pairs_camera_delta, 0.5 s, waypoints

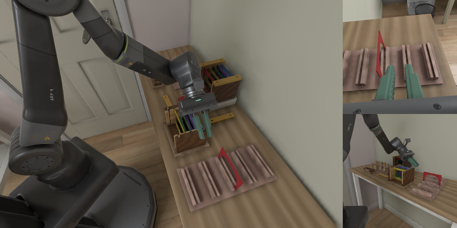R 106 63 491, 27 96 -4, -96 26 -14, 15. Camera 576, -6 -63 -78

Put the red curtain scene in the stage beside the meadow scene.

position x=+71 y=+59 z=-45 rotation rx=-0.4 ry=+0.1 rz=-0.6
